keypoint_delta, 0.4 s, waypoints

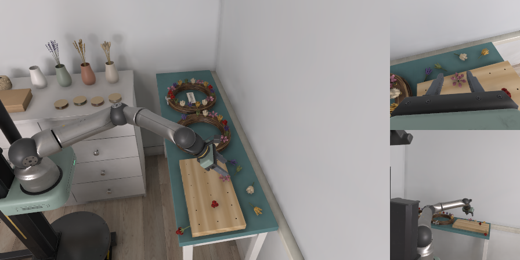R 136 816 690, 70 71 0, 0 0 -100, 56. Base. Camera 928, 2 67 74, 100 -2 0

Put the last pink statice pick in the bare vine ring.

R503514493503500497501499497 B500500500
